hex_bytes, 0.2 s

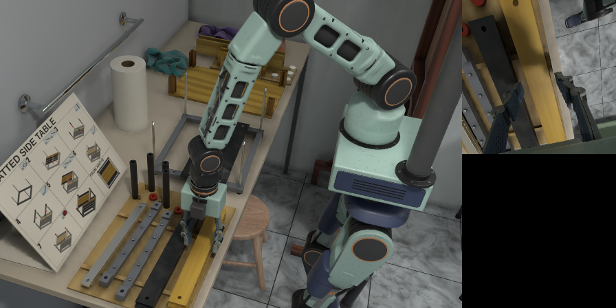R -9 982 862, 0 100 0, 96 0 -28, 62. Camera 1049, 4 63 78, 100 -7 0

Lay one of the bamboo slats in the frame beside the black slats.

80480182F8008008008D9
